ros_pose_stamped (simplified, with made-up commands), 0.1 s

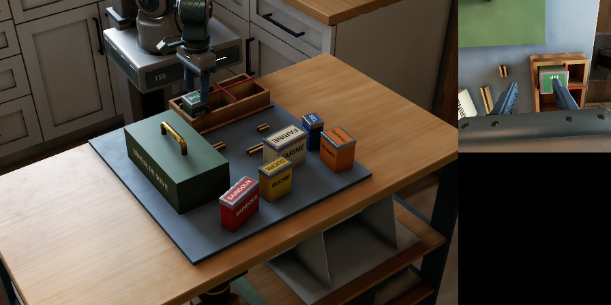R 452 -84 145, 1 -5 -100, -99 -10 0, 55. Base. Camera 1726 -684 1015, -70 38 -60, 49 87 -3
pose: {position: {x: 0.4520, y: -0.0842, z: 0.1454}, orientation: {x: 0.741, y: -0.671, z: 0.018, w: 0.015}}
gripper: {position: 0.0555}
base: {forward: 0.0000, left: 0.0000, turn_left: 0.000}

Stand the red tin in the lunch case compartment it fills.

pose: {position: {x: 0.5033, y: -0.0955, z: 0.1458}, orientation: {x: 0.755, y: -0.653, z: 0.041, w: 0.036}}
base: {forward: 0.0001, left: 0.0000, turn_left: 0.000}
